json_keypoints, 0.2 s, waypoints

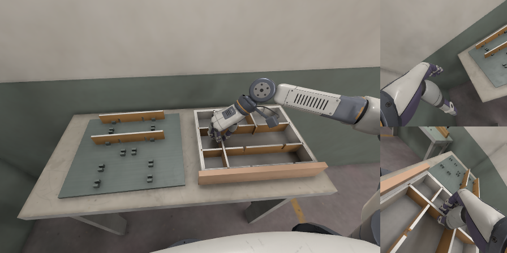R 445 -191 875, 1 2 -100, -4 100 2, 9, tips 15 32 125, 21 55 127, 4 56 125, -13 52 122, -28 52 109. L 371 503 1149, 0 0 -100, -100 0 0, 96, tips 15 12 123, 21 -106 124, 4 -106 125, -13 -107 122, -28 -104 102. Base. Head -11 50. Camera 126 -15 1354, 63 -13 -76, -19 -98 0
{"right": {"points": [443.6, -194.1, 994.8, 445.4, -205.3, 874.5, 444.4, -176.8, 875.2], "thumb": [15.0, 31.6, 124.7], "index": [21.0, 54.6, 126.8], "middle": [3.8, 55.7, 125.3], "ring": [-12.8, 52.3, 122.0], "little": [-27.9, 52.2, 109.1]}, "left": {"points": [370.6, 503.5, 1269.2, 312.7, 503.5, 1149.1, 428.7, 503.4, 1149.2], "thumb": [15.0, 12.0, 123.1], "index": [21.1, -105.7, 124.2], "middle": [4.0, -106.2, 125.3], "ring": [-12.6, -106.9, 121.5], "little": [-28.1, -104.4, 102.2]}, "base": [0.0, 0.0, 0.000], "head": [-0.196, 0.867]}

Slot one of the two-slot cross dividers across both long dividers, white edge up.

{"right": {"points": [443.6, -194.1, 1020.8, 446.0, -219.6, 900.2, 443.8, -162.6, 901.6], "thumb": [15.0, 18.6, 124.7], "index": [21.0, 73.6, 125.8], "middle": [3.8, 69.8, 125.3], "ring": [-12.8, 70.3, 122.0], "little": [-27.9, 71.2, 109.1]}, "left": {"points": [370.4, 503.6, 1269.3, 312.4, 503.6, 1149.2, 428.4, 503.5, 1149.3]}, "head": [-0.193, 0.866]}
